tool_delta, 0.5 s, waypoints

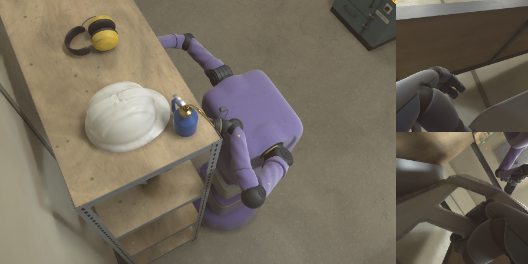R -267 1315 973, -73 -24 -64, 64 8 -76, 0, tips 17 36 101, 26 40 104, 7 40 104. L 12 1248 693, -83 52 18, 55 80 24, 70, tips 17 3 106, 26 -83 107, 7 -83 107. Camera 2762, 5 89 46, 100 -5 0

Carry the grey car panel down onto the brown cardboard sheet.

R498499501500502501500t504523488i500483488m500493497 L459521563499495500500t500500501i500500500m500500500
